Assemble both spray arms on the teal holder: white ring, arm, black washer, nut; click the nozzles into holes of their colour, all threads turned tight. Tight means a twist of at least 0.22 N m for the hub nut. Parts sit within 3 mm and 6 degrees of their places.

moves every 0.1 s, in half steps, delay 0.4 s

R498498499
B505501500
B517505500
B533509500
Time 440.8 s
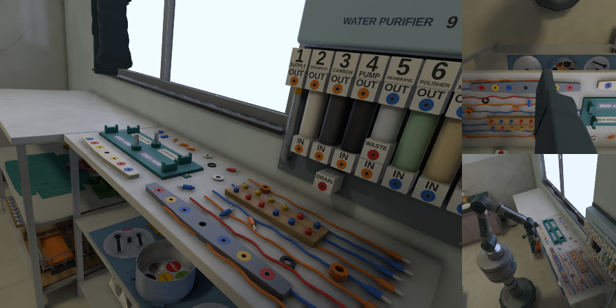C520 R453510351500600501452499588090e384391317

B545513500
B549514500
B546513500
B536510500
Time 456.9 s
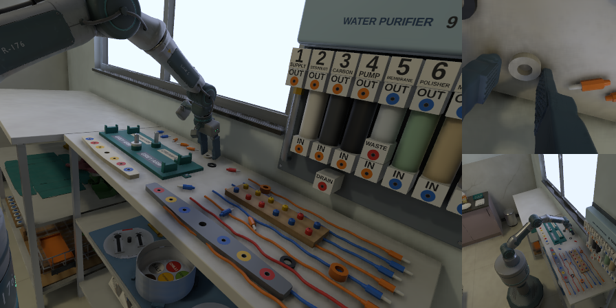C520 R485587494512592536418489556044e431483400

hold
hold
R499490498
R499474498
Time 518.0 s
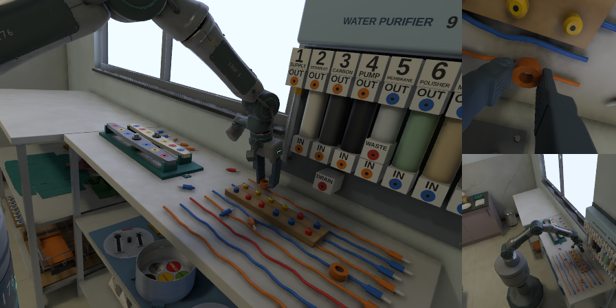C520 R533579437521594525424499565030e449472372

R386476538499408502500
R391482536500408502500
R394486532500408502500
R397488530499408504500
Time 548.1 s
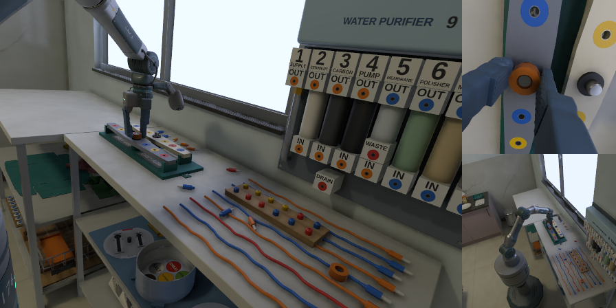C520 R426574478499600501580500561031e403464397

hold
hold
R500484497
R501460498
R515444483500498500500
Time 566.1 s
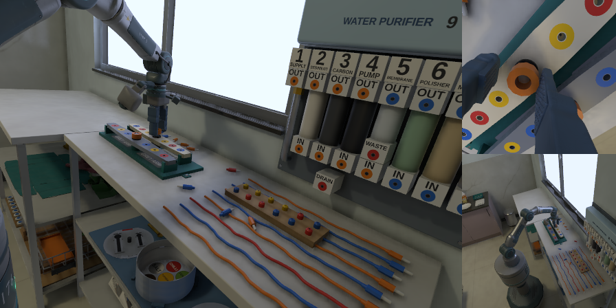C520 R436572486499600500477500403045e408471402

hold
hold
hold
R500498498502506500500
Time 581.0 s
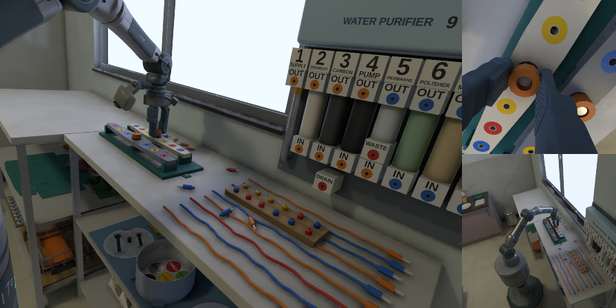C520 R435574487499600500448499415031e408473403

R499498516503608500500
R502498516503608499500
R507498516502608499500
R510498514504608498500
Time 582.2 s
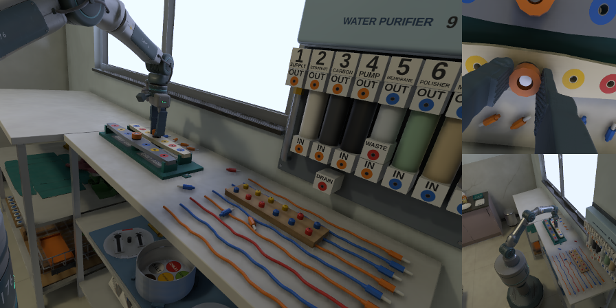C520 R435574494498600500456499590030e409479408

R519498490500608496500
R517498486499606498500
R515498485499606498500
R512498483499608498500
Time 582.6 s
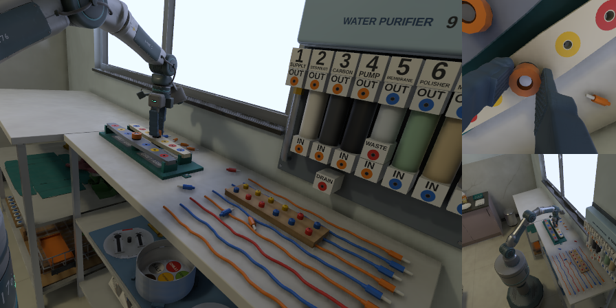C520 R438574494498600501522500598030e410480408

R508498481498608499500
R506498480498598499500
R503498482498582499500
R502498486498556500500
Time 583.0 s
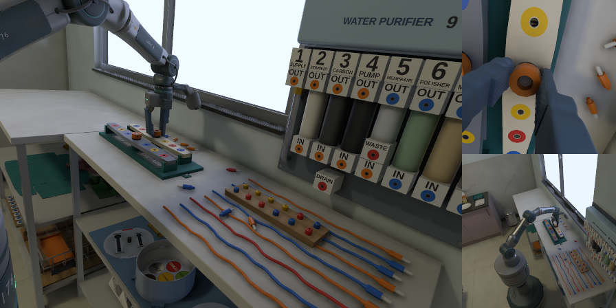C520 R440574492499600502588500547030e411478406

R502498490498528500500
hold
hold
R503498494498500500515
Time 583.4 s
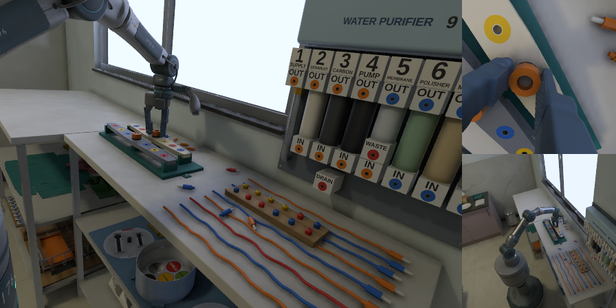C520 R441574490499600502600501494030e411476405

hold
hold
R501498494498502500500
hold
hold
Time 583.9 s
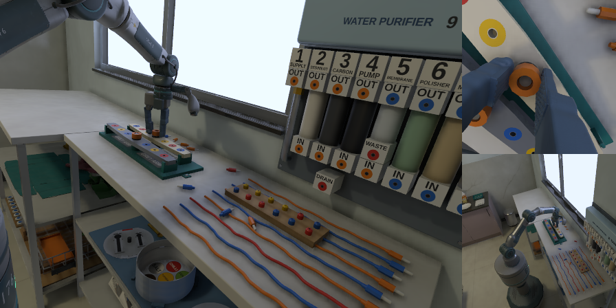C520 R441574490499600501599501488031e411476405

R500496498
R504496498500494500500
R506496499500486500500
R504498502500464500500
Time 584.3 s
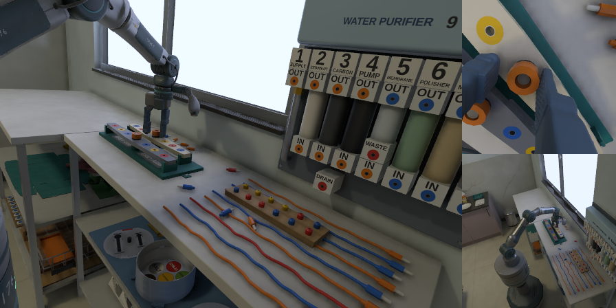C520 R441574489499600500599501488045e411476405

R502498506500442500500
R498498510500420500500
R496496514500406500500
R492496512502398501500
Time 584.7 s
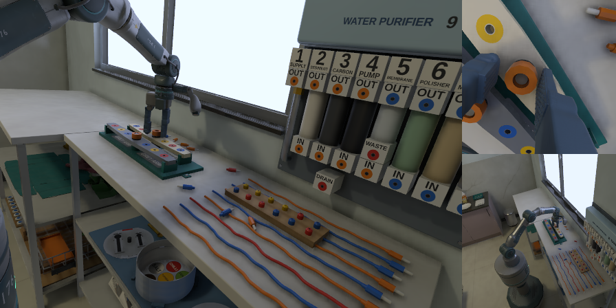C520 R442574490499600500600501495045e412477405

R490496511502396501500
R487498508501396498500
R485498508501396499500
R483496503500396500500
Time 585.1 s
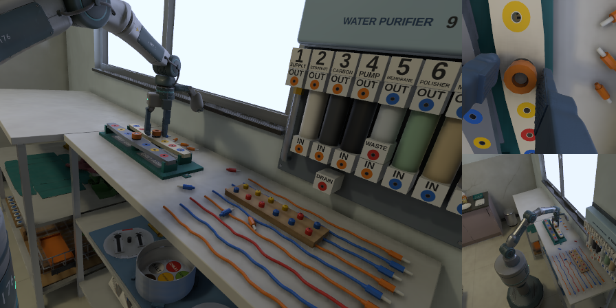C520 R442574493499600500585501552045e412480407

R483496500500396500500
R483496497500398502500
R482496496500398502500
R483496492500396500500
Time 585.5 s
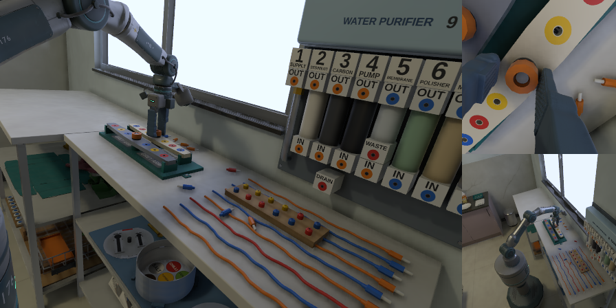C520 R439574495500600500517500599045e410481408

R483498489500396500500
R486496486500396500500
R490496485501400501500
R497496485500414500500
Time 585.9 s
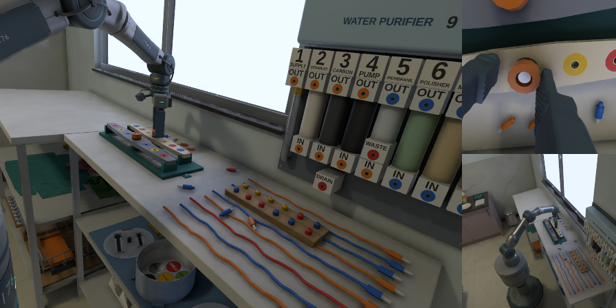C520 R436574495499600500454500589045e409480408

R502498486500434500500
R504496491498464501500
R505496493498488500481
hold
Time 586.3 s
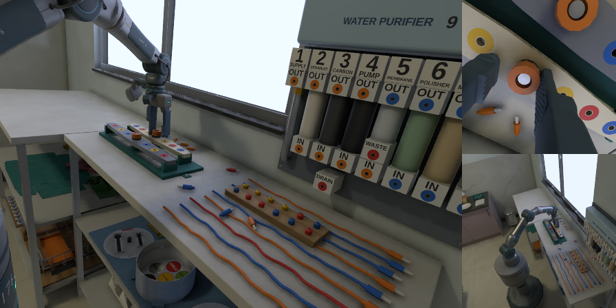C520 R433574492499600501406499535045e407477407

hold
hold
R504496496500506500500
R506496499500532500500
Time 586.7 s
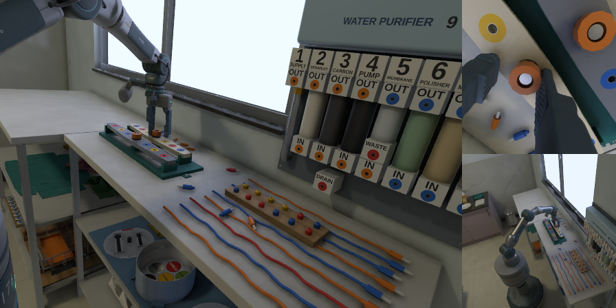C520 R433574491499600500401499512038e407476406

R506498501500562500494
R511498504500588500500
R512498504500604500500
R515498503500612500500
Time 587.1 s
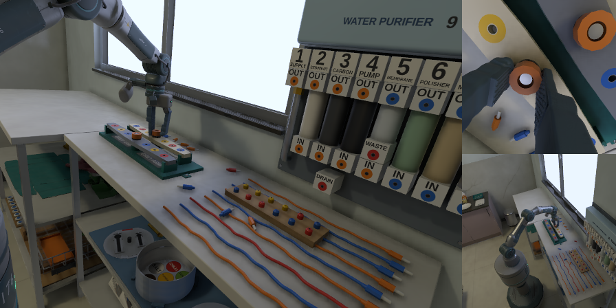C520 R433574492499600500401499515030e408476406

R516498500500612500500
R517498498500612497500
R515498497499612497500
R516498494500612500500
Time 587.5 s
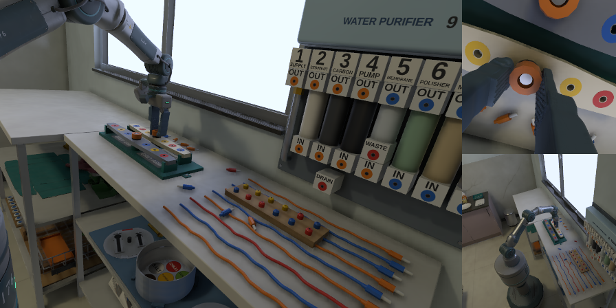C520 R435574494499600500437499577030e409479407

R515498491500610500500
R513498491500602498500
R512498490499590498500
R509498491499570498500
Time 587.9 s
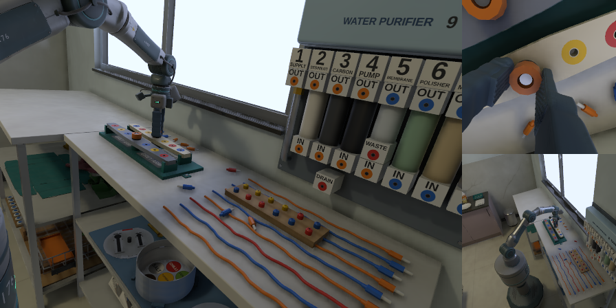C520 R438574494499600501501499600030e410480408

R507498492499550498500
R505498493500542500500
R504498493500540500500
R503498493498540499500
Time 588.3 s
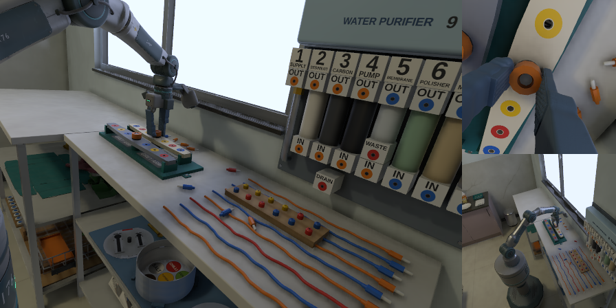C520 R440574493499600501565500576030e411479407

R505496493500538500500
R503496495500526500500
hold
hold
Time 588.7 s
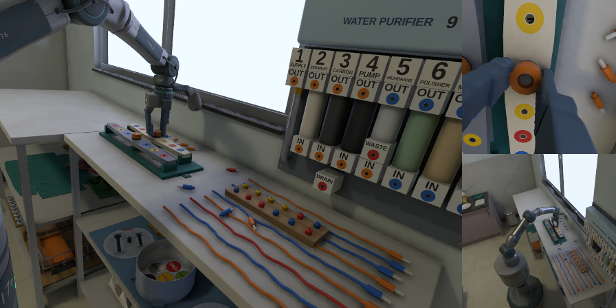C520 R441574492499600501586500551030e411478406

R502496496500514500500
R502496495500526500500
R502496496500520500500
hold
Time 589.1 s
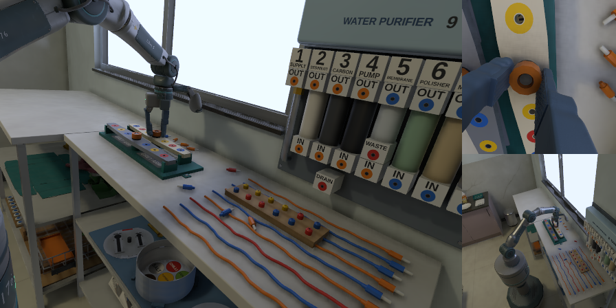C520 R441574491499600501591500540030e411478406

hold
R503496497500514500500
R502496494500526500500
R503496497500520500500
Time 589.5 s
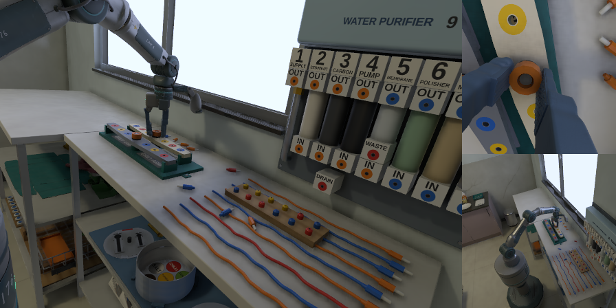C520 R441575491499600501596500529030e411478406

R502496498500508500500
hold
hold
R503496496500514500500
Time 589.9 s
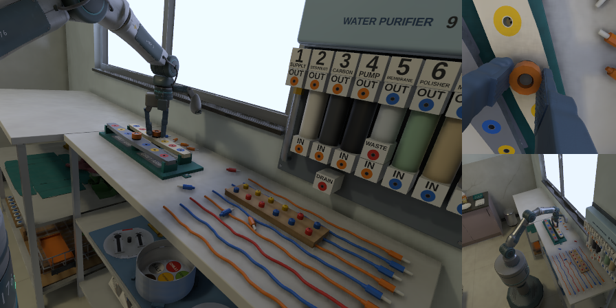C520 R441575490499600501598501519030e411477406

R503496496500526500500
R503496496500520500500
R502496498500508500500
hold
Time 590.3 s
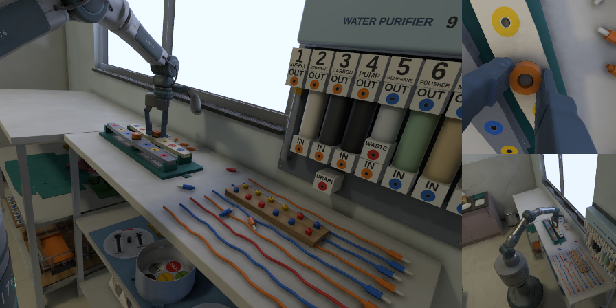C520 R441575490499600501599501514030e411477405

hold
R502496496500514500500
R502496496500526500500
R502496496500522500500
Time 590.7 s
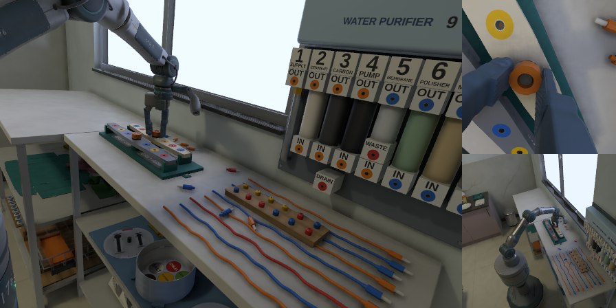C520 R441575490499600501600501505030e411477405

hold
hold
R502496498500514500500
R502496496500526500500
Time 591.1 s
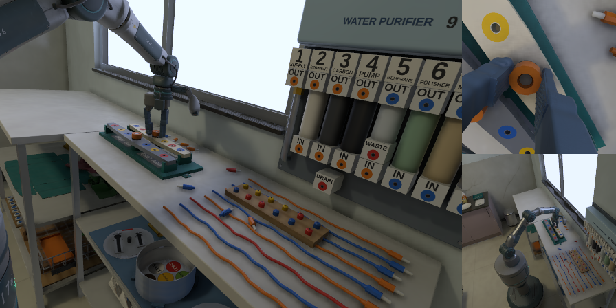C520 R441575489499600501600501494030e411476405

R502496496500520500500
hold
R504496499500502500500
hold
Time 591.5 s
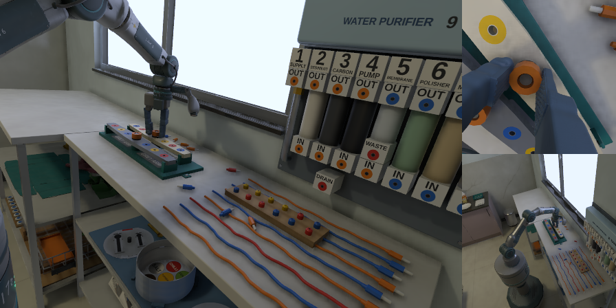C520 R441575489499600501599501487030e411476405

R504496499500502500515
hold
hold
hold
R497496496500498500500
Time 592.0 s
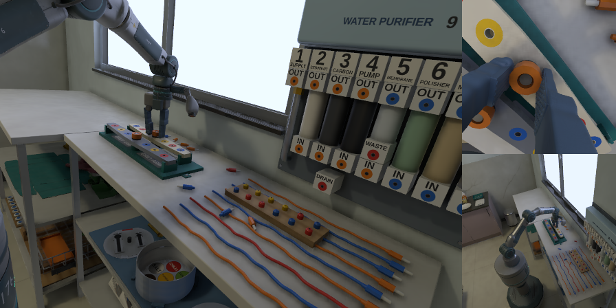C520 R441575489499600501598501481030e411476405

R500496498500494500500
R502494502500486500500
R503494506500464500500
R503496508500442500500
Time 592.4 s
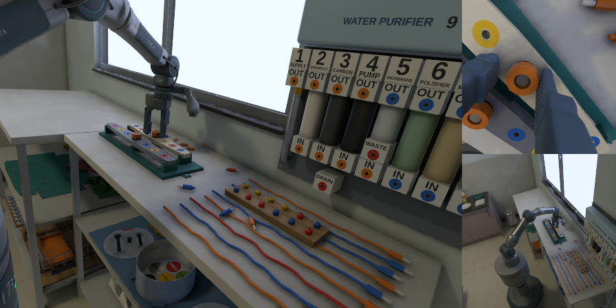C520 R441575489499600501598501480045e411476405

R499498510500420500500
R495496512500404500500
R491496512500396500500
R489496511502396501500
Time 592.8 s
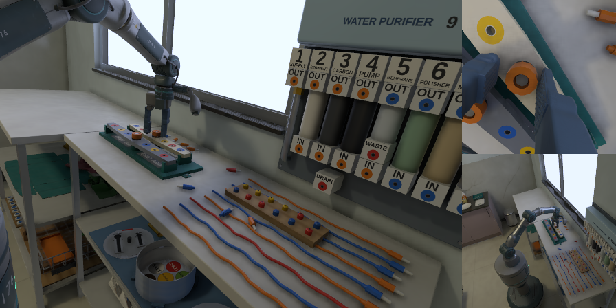C520 R442574490499600500600501499045e412477405

R487498508502396501500
R486496506501396499500
R482496503502396499500
R480496500500396500500
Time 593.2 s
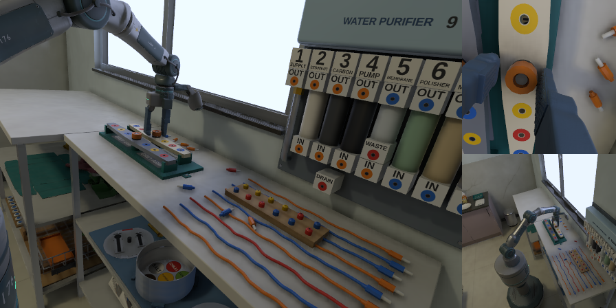C520 R441574493499600500572501570045e411481408

R483496498500396500500
R484496495500394502500
R483496491500394502500
R483496488500396500500
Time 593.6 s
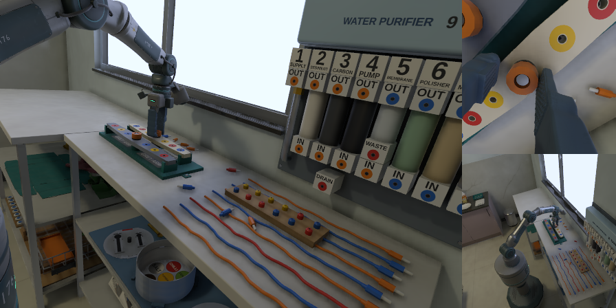C520 R438574495500600500514500599045e410480408

R486496485500396500500
R490494484500396500500
R494496482500396500500
R495496480501396502500
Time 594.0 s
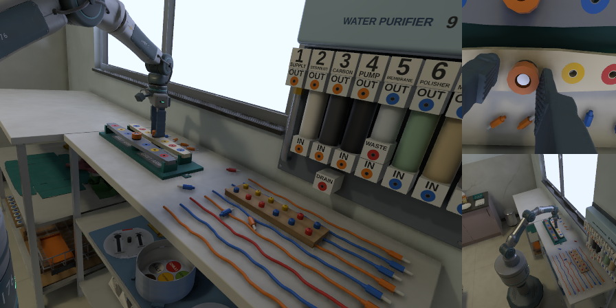C520 R435574494499600500441500581045e408479408

R498496480501396502500
R502496480498398500500
R506496484498414500500
R505496489500434500500
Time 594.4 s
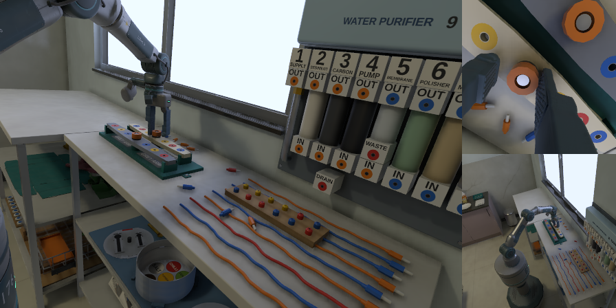C520 R432574491499600501400499510045e407474405

R505498494500462500500
hold
hold
hold
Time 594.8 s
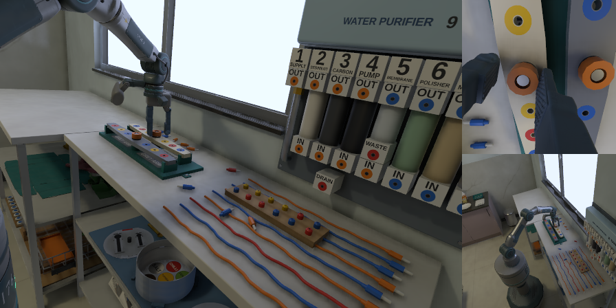C520 R433574488499600500411499454045e407473404

hold
R498496499500500500481
hold
hold
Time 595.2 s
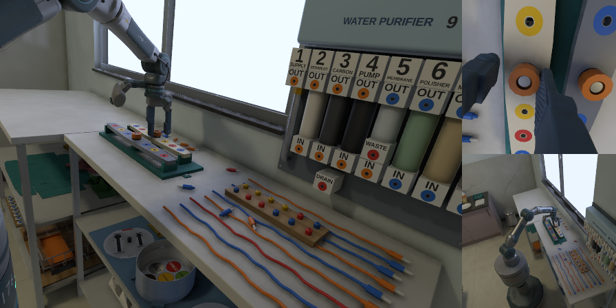C520 R434574488499600500417499444045e407473404

R499496497
R499496497500506500500
R497496501500530500500
R496496502500556500494
R496496507500580500500
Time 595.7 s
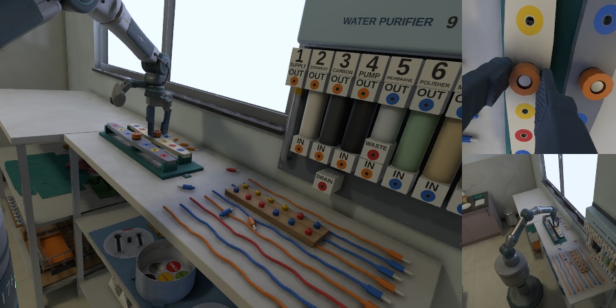C520 R434574488499600500417499444031e408473404

R498496510501596498500
R500496510500604498500
R502496510500606500500
R505496509502604500500
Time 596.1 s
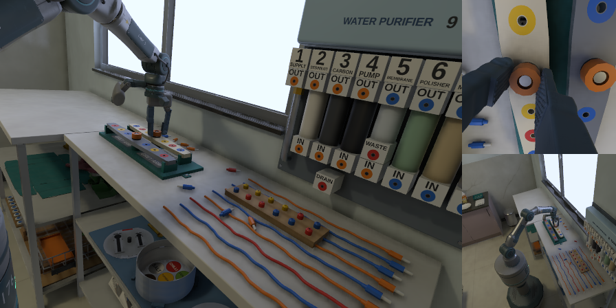C520 R434574489499600500407499462030e407474404

R507496508502602499500
R508496507501596497500
R508496504500586497500
R507496501500566497500
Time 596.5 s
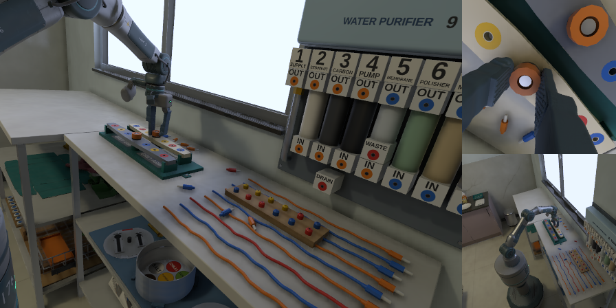C520 R434574492499600500409499542030e408477406

R506496499501550498500
R505496498501542498500
R505496498501540498500
R505496497499540498500
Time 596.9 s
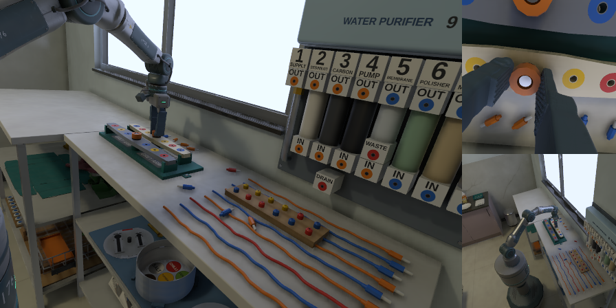C520 R435574493499600500448499585030e409478407

R505496497498538498500
R503496496500524498500
hold
hold
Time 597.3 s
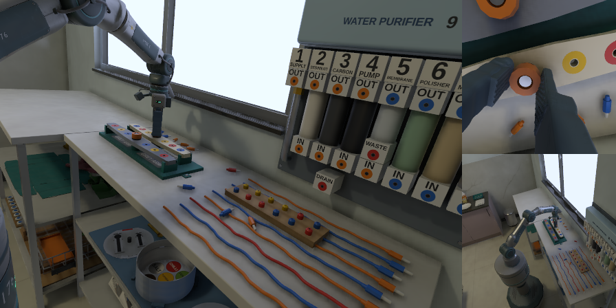C520 R436574494499600501478499598030e409479407

R502496496500514498500
R504496496500524498500
R502496496500520498500
hold
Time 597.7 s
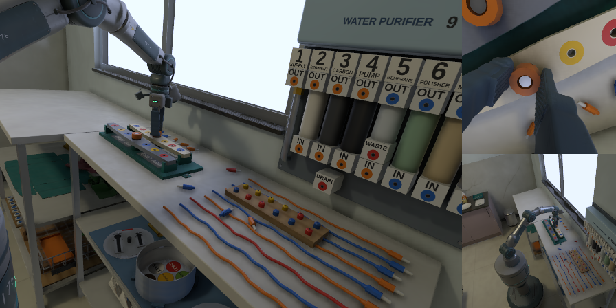C520 R437574494499600501496499600030e409479407

hold
R502496496500514500500
R504496496500524500500
R504496496500520498500
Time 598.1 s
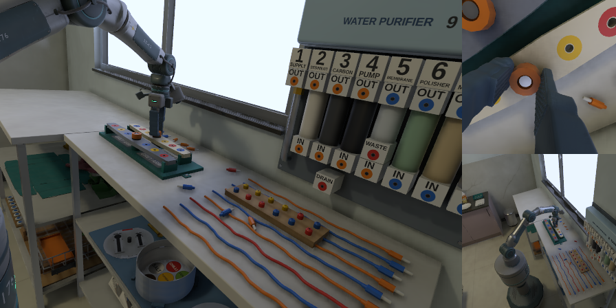C520 R437574494499600501508499600030e410479407

hold
hold
hold
R501496496500514498500
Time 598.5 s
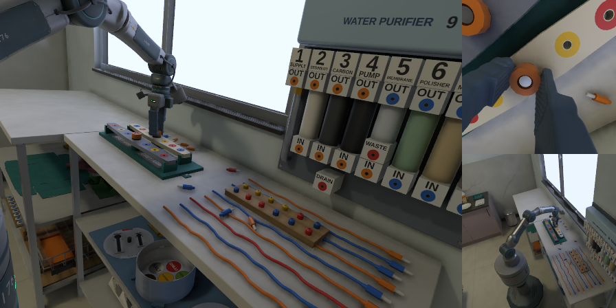C520 R438574494499600501517499599030e410479407

R503496495498524498500
R503496495500520500500
hold
hold
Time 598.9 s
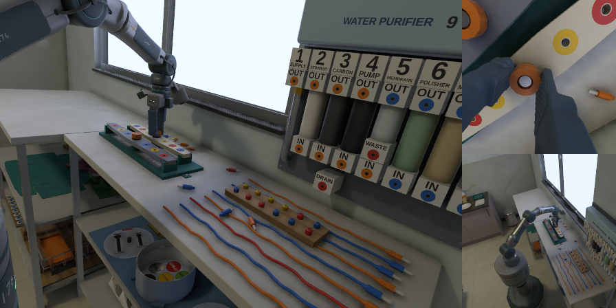C520 R438574494499600501521499598030e410479407

R501496496500512500500
R502496495500524500500
R502496495500520500500
hold
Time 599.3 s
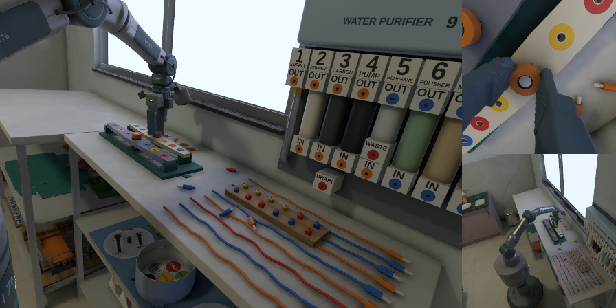C520 R438574494499600501533499595030e410479407

hold
R502496495500512500500
R502496495500524500500
R502496495500520500500
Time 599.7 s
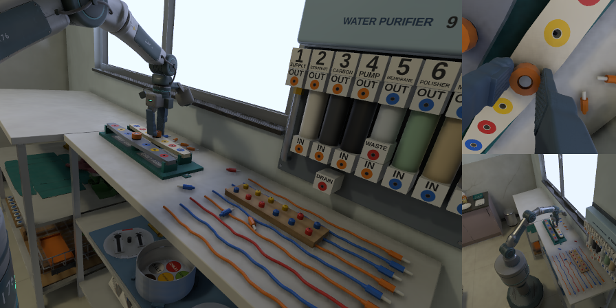C520 R439574494499600501543500590030e410479407

hold
hold
R501496494500512500500
R503496493500524500500
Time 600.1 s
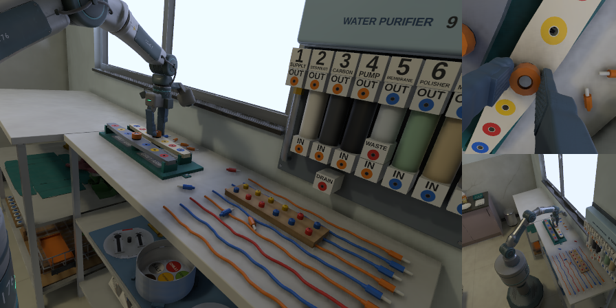C520 R439574494499600501551500586030e410479407

R503496493500520500500
hold
hold
R501496494500514500500
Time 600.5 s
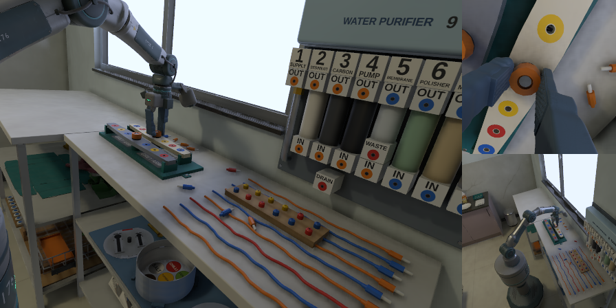C520 R439574493499600501557500582030e410479407

R502496493500524500500
R502496493500520500500
R500496494497510500500
hold
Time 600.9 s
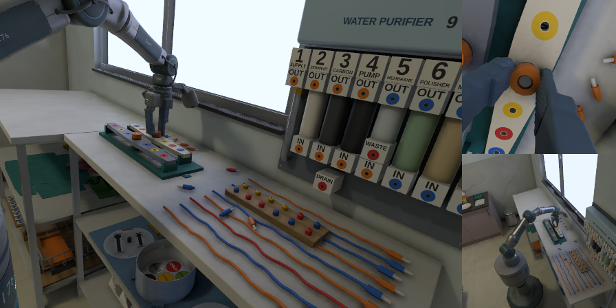C520 R439574493499600501564500577030e411479407

hold
R500496494500502500513
hold
hold
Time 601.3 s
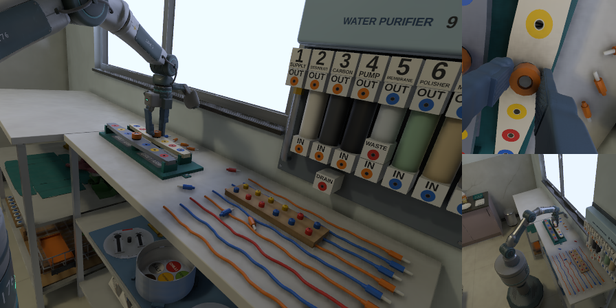C520 R440574493499600501572500570030e411479407

hold
R498492496
R499472499
R503448494
